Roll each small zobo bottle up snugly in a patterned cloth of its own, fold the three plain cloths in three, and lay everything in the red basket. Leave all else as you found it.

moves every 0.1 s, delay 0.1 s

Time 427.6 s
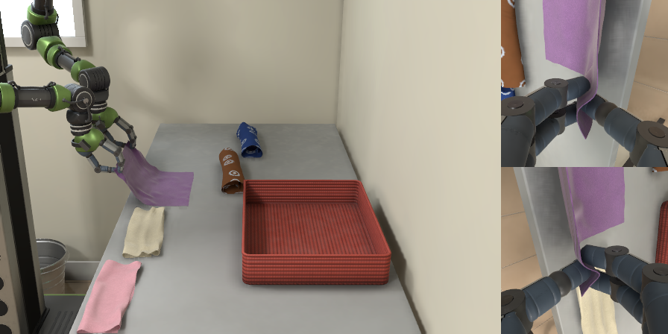C521 R405665670566575500575434499000t500496641i512505644m488508644e322587613 L405665723566575499425566501000t500503645i512496647m488495647e323587782

R500491500 L500490500500500502500t500477485m500520489
R500495500499500501500 L500494500t500476485i500521488
Li500522488m500521489
Lt500475484m500521488
Li500522487
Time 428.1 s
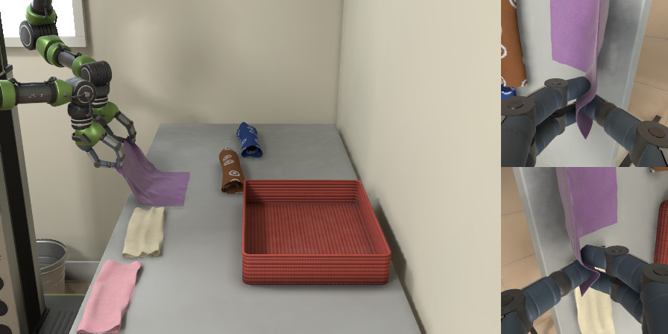C521 R406662670565576499576435499000t500496641i512505644m488508644e322587614 L405662723564576499424564501000t500503644i512496647m488496646e322587782

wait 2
R499498500 L499499500
R498497500 L499497500
R498495500 L498495500
R498495500 L498495500
R498494500 L498495500
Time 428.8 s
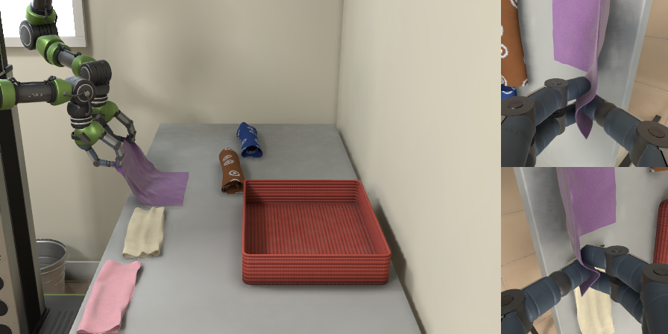C521 R405661670564576499576436499000t500496641i512505644m488508644e322587613 L405661723564576499424564501000t500503644i512496647m488496646e322587782

R498495500 L499495501
R498498500 L498498501
R498503500 L498502501
R497508500 L497508500
R497512499501500501500 L497512500500500501500
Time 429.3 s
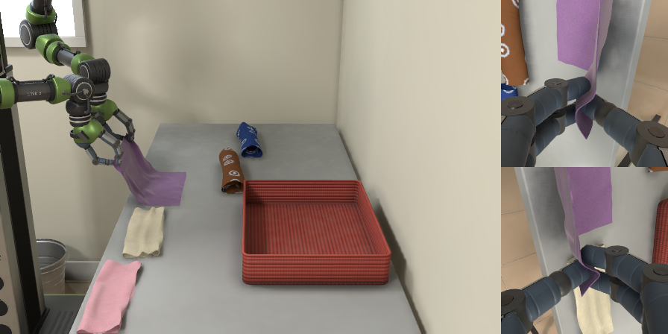C521 R404660670564576499576436499000t500496641i512505644m488508644e322586612 L404660723564576499424564501000t500503644i512496647m488496646e322587783

R497515500501500502500 L497515500
R497518500 L497518500500500502500
R498520500500500504500 L497520500500500504500
R499520500500500505500 L499521500500500505500
R502518499500500507500 L502518500500500507500
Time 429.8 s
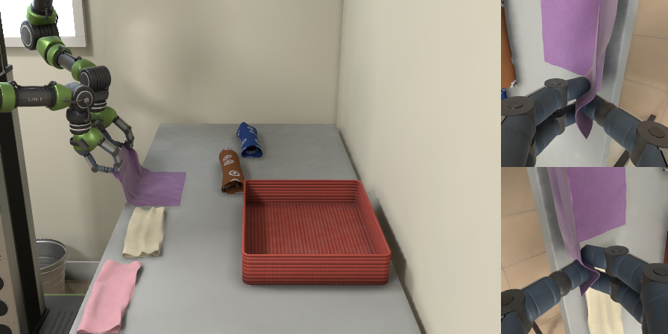C521 R403667670562578499578438499000t500496641i512505644m488508644e322587613 L403667723562578499422562501000t500503644i512496647m488496646e323587782

R504514500500500508500 L505514500500500508500
R506510500500500508500 L506510500500500508500
R507508500500500508500 L507508500500500508500
R508507500500500508500 L508507500501500509500
R508507499500500509500 L508506500501500509500
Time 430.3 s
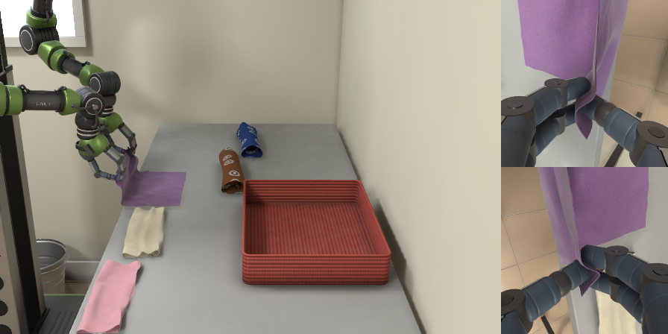C521 R405672670554584500584446499000t500496641i512505644m488508644e324590620 L404672723554584499416554501000t500503644i512496647m488496646e324590775

R508506500500500509500 L509506500501500509500
R508506500500501509500 L508506500500500509500
R509506500500501509500 L508506500500500508500
R509506500500500509500 L509506500500500508500
R509507499500500508500 L509507500500500508500
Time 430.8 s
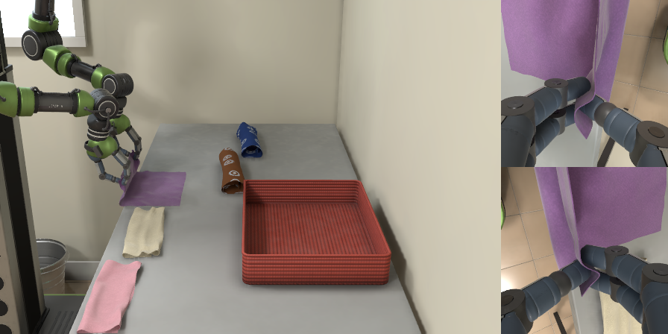C521 R408675670544590499590456499000t500497641i512505644m488508644e328592628 L407675723544590499410544502000t500502644i512496647m488496646e329593768

R509507499500500508500 L510507500500500509500
R509507499500500508500 L510507500501500509500
R511506500500500509500 L510506500501500509500
R510506500500500509500 L510506499501500508500
R511506500500500509500 L510506500500500508500
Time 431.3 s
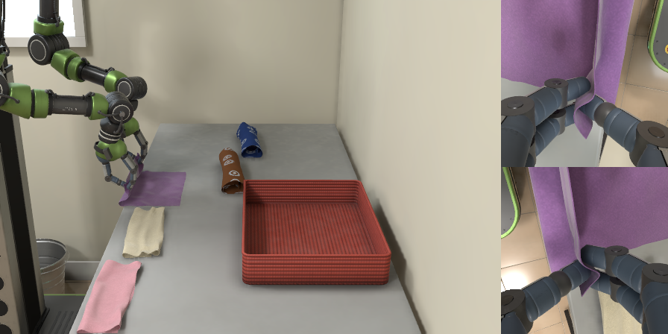C521 R412678670532595499595468499000t500497641i512505644m488508644e335595634 L411678723532595500405532502000t500502644i512496647m488496646e336595761

R510507500500500508500 L510507500500500508500
R511507500500500508500 L511507500500500508500
R510507499500500508500 L510507500500500509500
R510507500500500508500 L510507500500500509500
R509507499500500509500 L510507500500499509500
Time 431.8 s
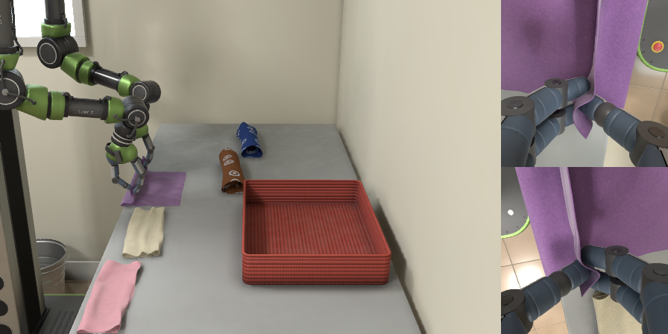C521 R416681670521598500598479499000t500497641i512505644m488508644e344597639 L416681723521598500402521502000t500502644i512496647m488496646e344597756

R509508500500500509500 L509508500501500508500
R508508500500500508500 L508508500501500508500
R508508500500500508500 L507508500501500508500
R506507500500500507500 L507507500500500507500
R505506499500500506500 L506506500500500506500
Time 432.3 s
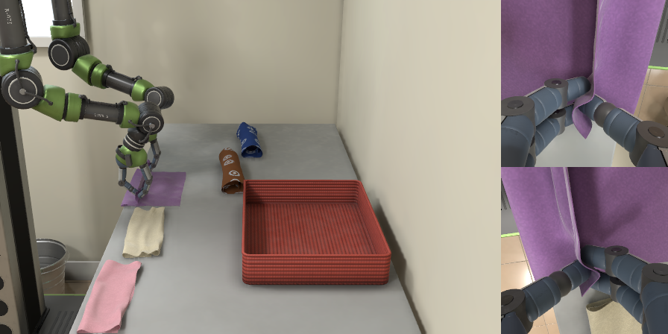C521 R419684670509600500600491499000t500497641i512505644m488508644e354597643 L419684723509600500400509502000t500502644i512496647m488496646e355597752

R504504499500500505500 L504504500500500505500
R503503500 L503503500
R501502500
hold
hold
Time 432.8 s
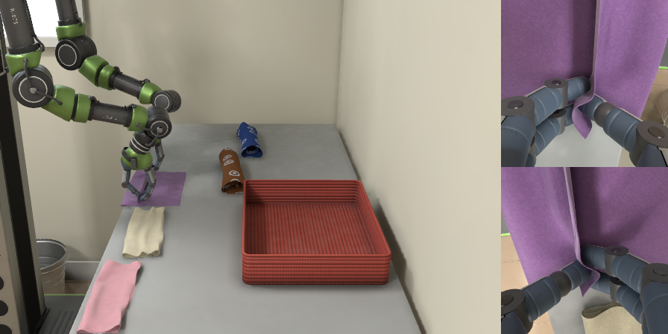C521 R421686670504600500600496499000t500497641i512505644m488508644e360597645 L421686723504600500400504502000t500502644i512496647m488496646e361597750

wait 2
R501500500t500515492i500487494m500485494 L501500500i500522488
R503500500t500513493i500489495m500487495 L502500500t500483490i500516491m500515492
R504500500t500508497i500493497m500491497 L504500500t500499498i500502497m500502497
R505500500t500496501i500503500m500501500 L504500500t500506502i500497500m500497500
R504500499t500489504i500509502m500506502 L505500500t500515502i500489500m500489500
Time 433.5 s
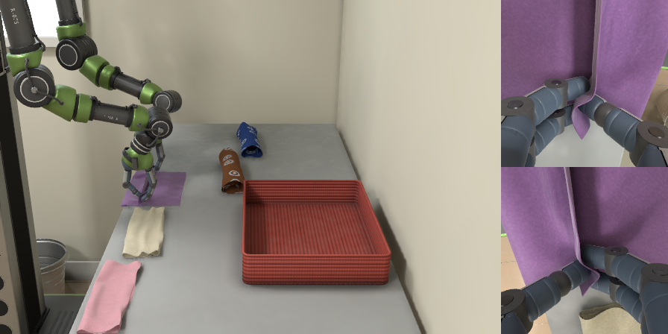C521 R422686670504600500600496499000t500496641i512505644m488508645e361597645 L421686723504600500400504502000t500502643i512495647m488495646e362596749

R504499499t500487504i500510502m500507502 L505499500t500512503i500493500m500494501
R504499500t500487503i500511502m500509501 L505499500t500513501i500489500m500489500
R505499500t500493501i500506501m500505500 L505499500t500504500i500496500m500496500
R505500500t500495500i500505500m500505500 L505500500t500505500i500494500m500494500
R506500500t500496500i500504500m500505500 L505500500
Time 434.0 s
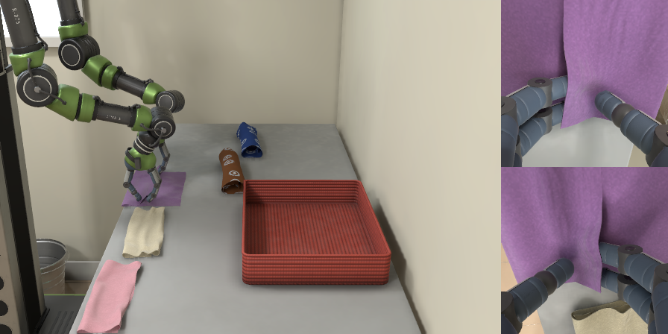C521 R424686670504600500600496499018t500482645i512517647m488516646e363596646 L424686723504600500400504501017t500518646i512484647m488484646e364596749

R506500500t500496500i500504500m500505500 L505500500t500505500i500495500m500495500
R505499500t500496500i500504500m500504500 L505499500
R505499500t500496500i500504500m500504500 L505499499t500505500i500495500m500495500
R505499500t500496500i500504500m500504500 L505499499
R506499500t500496500i500504500m500504500 L505500500t500505500i500495500m500495500
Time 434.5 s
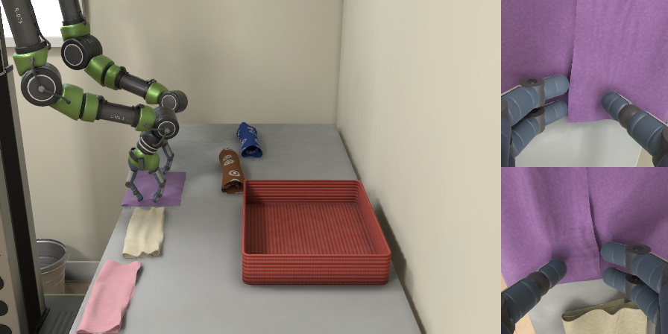C521 R426686670504600500600496499029t500476645i512522646m488522646e366596646 L426686723504600500400504502028t500523646i512478647m488478647e366596748

R506500500t500496500i500504500m500504500 L506500500t500503500
R506500500t500496500i500504500m500504500 L506500500t500504500i500495500m500495500
R506500500t500496500i500504500m500504500 L506499500
R506499500t500496500i500505500m500504500 L506499500t500505500i500495500m500495500
R506499500t500497500m500504500 L506499500t500503500i500497500m500497500
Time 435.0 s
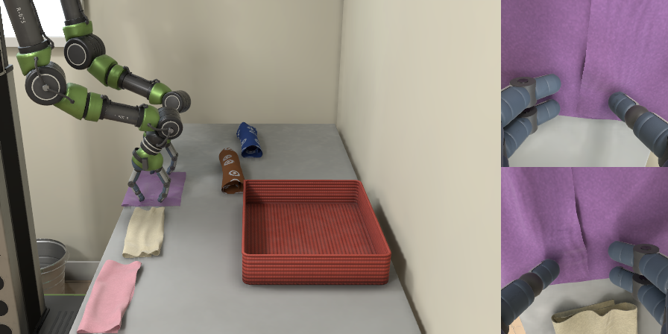C521 R429687670504600500600496499041t500470646i512528647m488528646e368596647 L429686723504600500400504502040t500529646i512472647m488472647e369595747

R506499500t500496500i500504500m500504500 L506500500t500505500i500495500m500495500
R506500500t500496500i500504500m500504500 L507500500i500497500m500497500
R506500500t500496500i500504500m500504500 L507500500t500505500i500495500m500495500
R506500500 L507499500
R505499500i500502500
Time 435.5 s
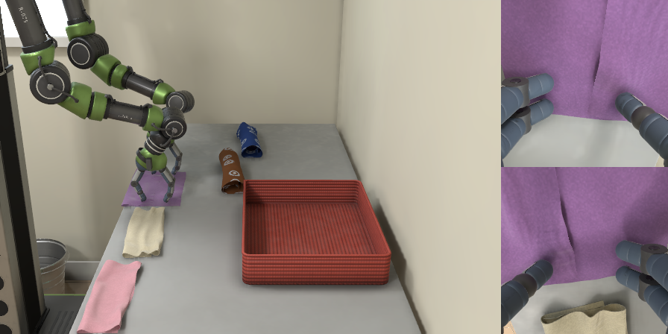C521 R432687670504600500600496499052t500465645i512534647m488534646e371595648 L432687723504600500400504502051t500535646i512467647m488467647e372595746

hold
Rm500501500
hold
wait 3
R498499500
hold
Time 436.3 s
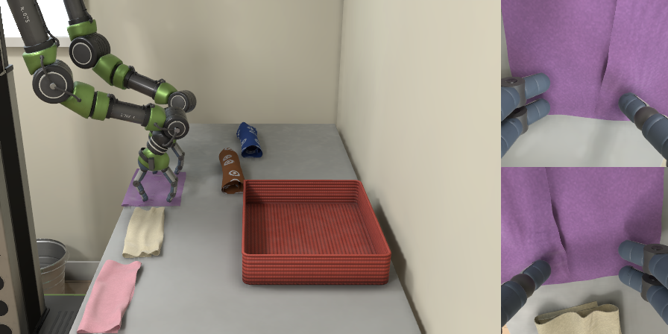C521 R433687670504600500600496499055t500463645i512535647m488536646e373595648 L433686723504600500400504502056t500537646i512464647m488464647e373594746

hold
hold
hold
R499493500 L499493500
R497487500t500498500i500502500m500502500 L497487500t500501500i500499500m500499500
R487484500500500496500 L486484500500500496500
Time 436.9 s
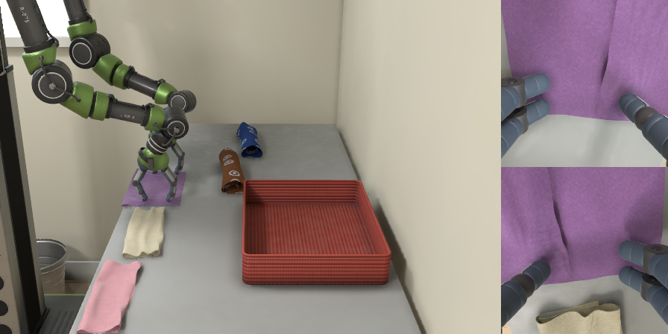C521 R433686670504600500600496499055t500463645i512535647m488536646e372595648 L433686723504600500400504502056t500537646i512464647m488464647e373594746

R474484500500500492500t500498500i500502500m500502500 L473485500500500492500t500502500i500498500m500498500
R461488501500500488500 L462488501500500488500
R456491501500500486500t500498500i500502500m500502500 L456491501499500486500t500502500i500498500m500498500
R456495501500500485500 L456494501499500485500
R460497500500500485500t500498500i500502500m500502500 L460497501499500485500t500502500i500498500m500498500
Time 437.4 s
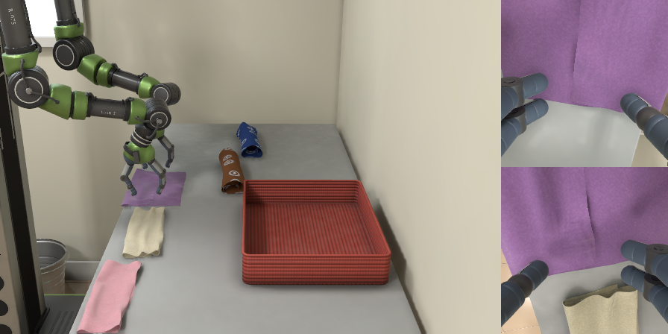C521 R424681670514599499599486499059t500461645i512537646m488538646e355597643 L423681723515599500401515502059t500539646i512462647m488462647e355597751

R466499500500500485500 L467499501500500485500
R472501500500500485500t500498500i500502500m500502500 L472501501500500485500t500502500i500498500m500498500
R476504500500500484500t500499500 L476504501499500484500
R478507500500500484500t500498500i500502500 L478507501499500484500i500498500m500498500
R480510500500500484500t500499500 L480511501499500484500
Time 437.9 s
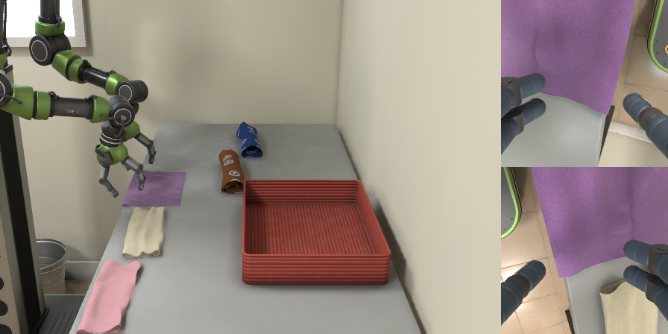C521 R411681670535594499594465499064t500459645i512540646m488540646e335595633 L411681723535594500406535501064t500541646i512460647m488460647e336595762

R482514500500500484500t500499500m500502500 L483514501499500485500t500502500i500498500m500498500
R485517500501500484500t500499500i500501500 L485518501499500485500
R488520500501499485500i500501500 L488520501499500485500
R492519500501499487500 L492519500500500487500
R495515500500500490500 L495515500500501490500
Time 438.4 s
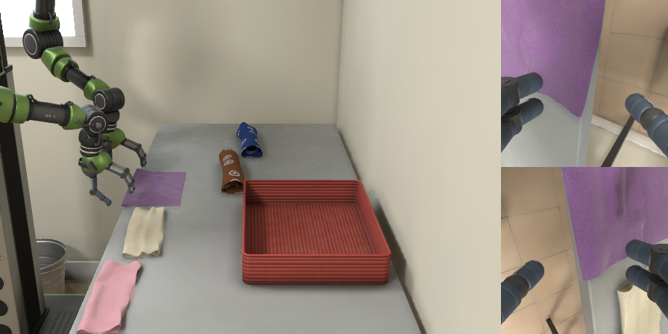C521 R404686670554584499584446499066t500458645i512541646m488542646e328592623 L404686723554584499416554501067t500543646i512459647m488459647e328592771

R497509501500500494500 L498510500500501494500
R499505500 L499505500
hold
R500500500
hold
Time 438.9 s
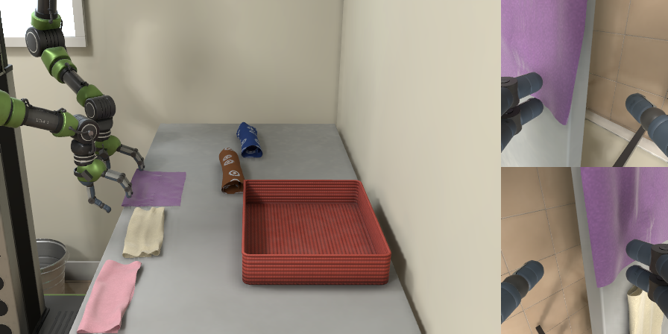C521 R403690670562579499579438499067t500457645i512541646m488542646e329591620 L404690723562579499421562502067t500543646i512458647m488458647e329592774

hold
hold
R500500500
hold
R501501500
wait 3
R500502500500500499500 L499503500500500499500
R499505500500500498500t500501500i500499500m500499500 L500505501500500497500i500501500m500501500
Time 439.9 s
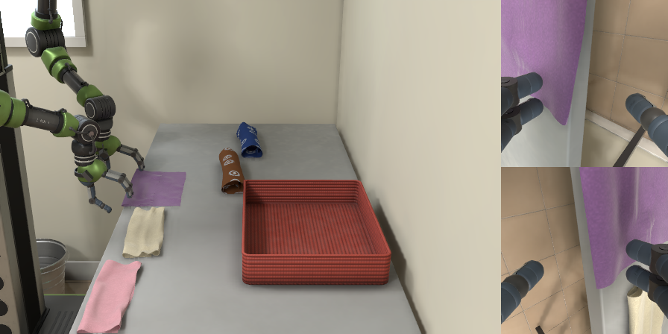C521 R404690670562579499579438499067t500457645i512541646m488542646e329591620 L404690723561579499421561502067t500543646i512458647m488458647e329592774

R499508500500500496500 L500508501500500496500t500496499i500503500m500503500
R500509500500500496500 L501509500500500495500t500498500i500502500m500502500
R501508500500500495500t500504500i500497500m500497500 L500509500500500495500t500495500i500504500m500504500
R501508500500500495500t500503500i500497500m500497500 L501508500499500495500t500498500i500502500m500502500
R501507500500500495500t500505500i500496500m500496500 L501507500499500495500t500494500i500504500m500504500
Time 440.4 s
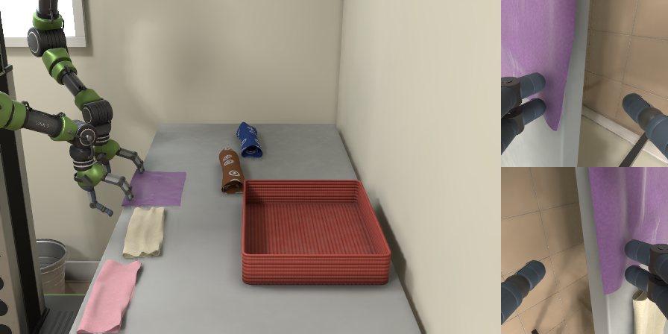C521 R404693670566576499576434499063t500460645i512540646m488540646e330591620 L404693723566575499425566502061t500539646i512461647m488461647e330592775

R501506500500500495500t500512498i500490499m500490499 L502506500499500495500t500498500i500502500m500502500
R502505500500500496500t500503500i500498500m500498500 L502505500500500496500t500495500i500504500m500504500
R502503500500500496500t500509499i500493500m500493500 L502503500500500496500t500498500
R501502500500500496500t500498501i500499501m500499501 L501501500500500497500t500495499i500503499
R500501500500500497500t500500501i500496501m500496501 L500501500500500497500t500497500i500503500m500503500
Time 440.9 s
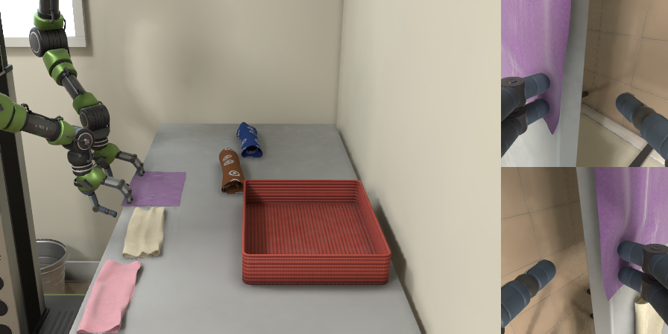C521 R405695670570571499571430499050t500468645i512535646m488535646e332592619 L405695723570571499429570501054t500535646i512464647m488464647e332592775

R499500499500500497500t500501500i500498500m500498500 L499500501500500497500t500499500i500501500m500501500
R499499499500500497500t500508499i500494499m500494499 L498499501500500497500t500493499i500506500m500507499
R498499499t500502500i500495500m500495500 L498499500500500497500t500497500i500503500m500503500
R498498500500500498500t500507499i500493499m500493499 L498498500500500497500t500496500i500505500m500505500
R498498500500500498500t500500501i500497500m500497500 L498498500i500505500m500505500
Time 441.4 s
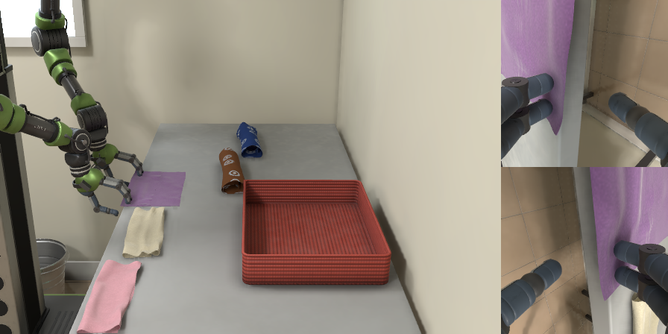C521 R405695670573568499568427499042t500473645i512532647m488532646e332591618 L405695723573568499432573501045t500529645i512467647m488466646e332592777

R499498500t500503501i500495500m500495500 L499497500t500496500i500505500
R500498500t500501501i500495500m500496500 L500497500i500505500m500505500
R501497500t500504500i500495500m500495500 L501497500t500496500i500505500m500505500
R501497500i500495500m500495500 L501497500t500497500i500505500m500505500
R501497500t500505500i500495500m500495500 L501497500t500496500i500505500m500505500
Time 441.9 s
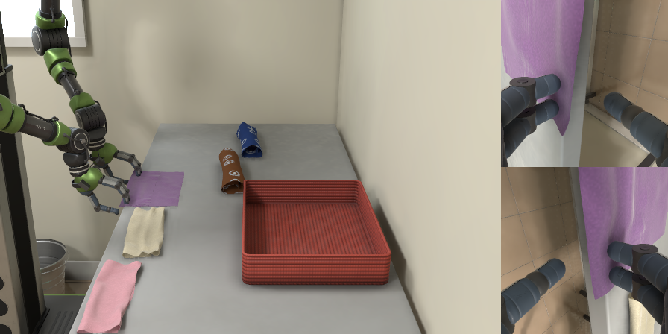C521 R405694670575567499567425499033t500476646i512526647m488527647e332591617 L404694723574567499433574501034t500524645i512473647m488472647e332591778

R501497500i500495500m500495500 L501497500t500496500i500505500m500505500
R501497500t500505500i500494500m500495500 L502497500t500496500i500505500m500505500
R502496500i500494500m500495500 L502496500t500496501i500506500m500505500
R502496500t500505500i500494500m500495500 L502496500t500496501i500506500m500505500
R502496500i500494500m500495500 L502496500t500496500i500506500m500505500
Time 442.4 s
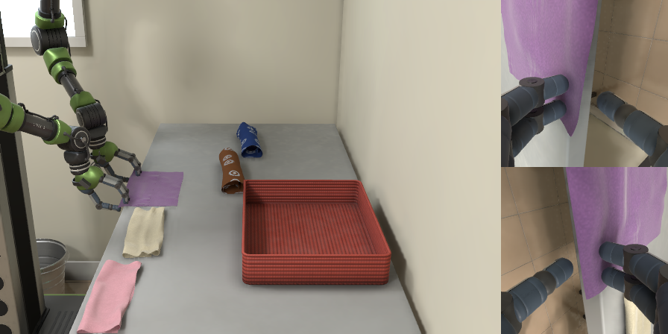C521 R405693670575567499567425499021t500482646i512520647m488521647e332591616 L405693723574567499433574501023t500519645i512479647m488478647e332591778

R502496500t500505500i500494500m500495500 L502496500t500494500i500506500m500505500
R502495500i500494500m500495500 L503495500i500506500m500505500
R502495500t500505500i500494500m500495500 L503495500t500495500i500506500m500505500
R503495500t500505500i500493499m500495500 L503495500t500494500i500506500m500505500
R503495500t500505500i500493499m500495500 L502495500t500494500i500506500m500505500
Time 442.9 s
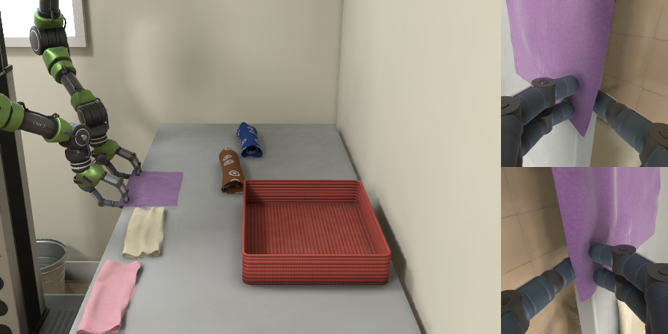C521 R406691670574567499567426499006t500489646i512511647m488513647e331591616 L406691723574567499433574501007t500511646i512488647m488486647e331591778

R502496500t500506500i500494500m500495500 Lt500494500i500506500m500505500
R501497500t500506500i500494500m500494500 L501497500t500494500i500507500m500506500
R500498500t500506500i500493500m500494500 L500498500t500494500i500508499m500506500
Rt500502499i500492499m500494500 Lt500498499i500509498m500506499
Ri500496498m500493499 Li500504498m500507499
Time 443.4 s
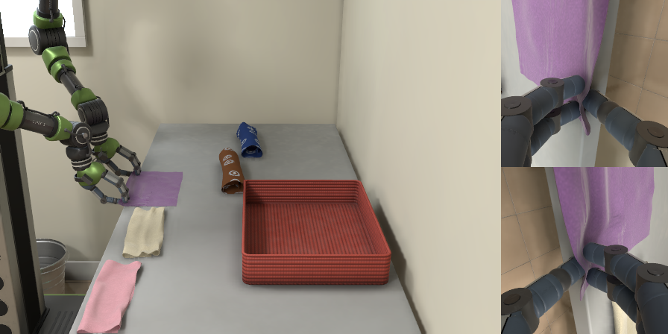C521 R407689670575567499567425499000t500493647i512507649m488508648e330590617 L407689723574567499433574501000t500506647i512492649m488492648e330591778

Rt500511495i500490495m500492496 L500500500m500508499
L500500500t500495498i500506498m500505499
Rt500513495 Lt500484492i500514494m500510494
Rt500512495i500490496m500492497 Lt500475486i500521490m500518490
Rt500513494i500489495m500491496 Lt500470480i500526485m500523486
Rt500513494i500488495 Lt500471481i500525486m500523487
Rt500514494i500487495m500490496
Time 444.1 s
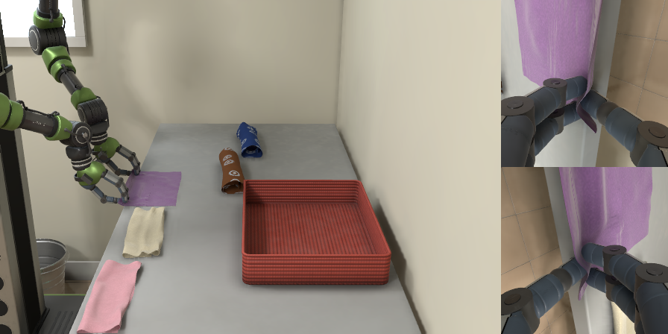C521 R407689670575567499567425499000t500494647i512506648m488507647e330590616 L407689723575567499433575501000t500505646i512495648m488494647e330591778

Rt500515493i500487494m500489495
Rt500511495i500490496m500492497
R498499499499500501500t500509496i500491496m500493497 L498499501500500501500
R496498499499500502500 L496498500500500502500
R493496499500500504500t500510496 L493496500500500504500
R490493500500500506500t500511495i500490496m500492497 L491493500500500505500
R489491500500500507500i500489496 L489491500501500507500
R488490500500500508500t500512494i500489495m500491496 L488490500501500508500
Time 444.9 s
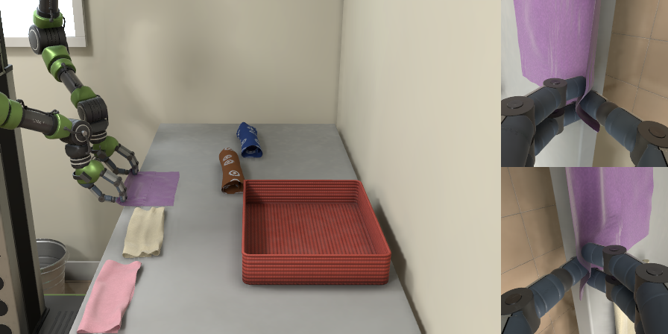C521 R405688670572569499569428499000t500495647i512506648m488507647e329590615 L405688723572569499431572501000t500505645i512495648m488494647e330590779

R488490500500500508500t500513494i500488495m500490496 L488489500501500509500
R488490500500500509500t500514493i500487494m500490495 L488489501500500509500
R490490500500500509500m500489495 L490489501500500509500
R493489500500500509500t500515493i500486494m500488495 L492490501500500509500
R496488500500500509500t500516492 L496489500500500509500
